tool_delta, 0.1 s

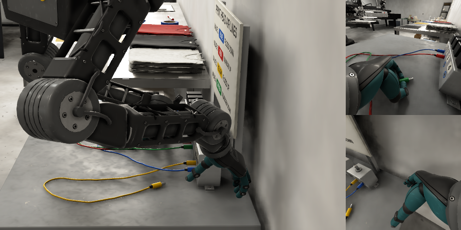R 107 563 1197, -34 85 41, 93 26 24, 96, tips 15 -12 123, 21 106 124, 4 106 125, -13 107 122. L -26 666 1703, 37 83 41, 75 -1 -66, 1, tips 17 -35 106, 18 -57 108, 6 -44 71, -10 -40 63. Base. Camera 666, 1 32 95, 100 -2 0

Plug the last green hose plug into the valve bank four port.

R500500500 L512499486497500505499t501490495i502510494m500500497r500500498 B500500500
